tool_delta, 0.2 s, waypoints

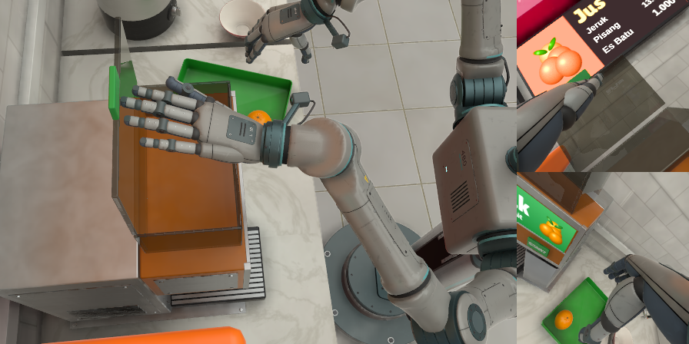R 72 837 605, 0 100 0, -100 0 0, 93, tips 15 -10 122, 21 103 119, 4 105 123, -13 105 119, -28 101 98. L -95 643 328, -77 63 8, 63 77 -8, 27, tips 56 -103 74, 27 -140 92, 5 -151 95, -17 -141 92, -40 -120 81. Camera 1252, 4 92 39, 100 -4 0

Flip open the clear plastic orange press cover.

R500501500500500500500 L493480528502500500499t500500500i500500500m499502502r499500500l500500500
